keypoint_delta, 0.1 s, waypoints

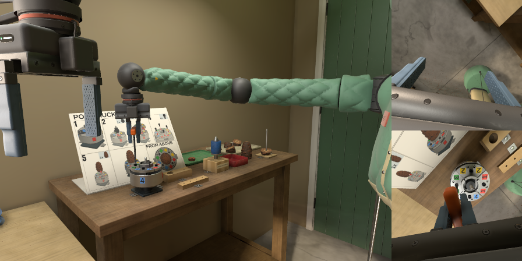R -209 166 877, 0 100 0, 99 0 16, 15. L -169 55 326, 0 100 0, 30 0 95, 110. Base. Camera 350, 0 16 99, 100 1 0

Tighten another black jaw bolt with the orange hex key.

R501501500518499487482499515 L500500500500500500500500500 B500500500
